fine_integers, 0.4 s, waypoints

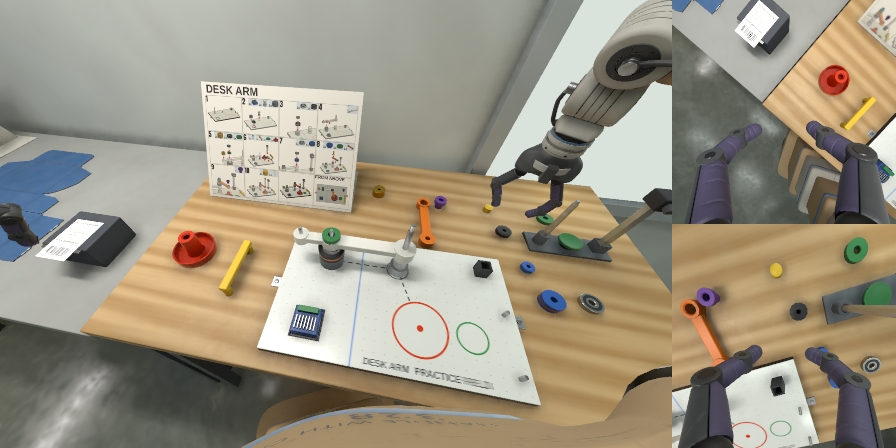R 387 -478 945, 6 -6 -100, -67 -74 0, 50, tips 0 -34 146, 0 33 146. L 360 354 1078, 28 10 -95, 35 -94 0, 52, tips 0 34 146, 0 -34 146. Base. Head -13 49. Camera 100 -18 1322, 64 -15 -75, -22 -98 0
38696,-47753,94465,28997,-11180,1175,4971,0,-3365,14588,0,3266,14628,35994,35438,107778,-30092,-5396,-4615,5166,0,3447,14618,0,-3379,14630,0,0,0,-2219,8494

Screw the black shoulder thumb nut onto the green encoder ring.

39922,-52797,88626,27471,-15181,35,5016,0,-3368,14583,0,3300,14633,35976,35396,107796,-30087,-5395,-4603,5207,0,3523,14616,0,-3399,14631,-3,0,-2,-2215,8492
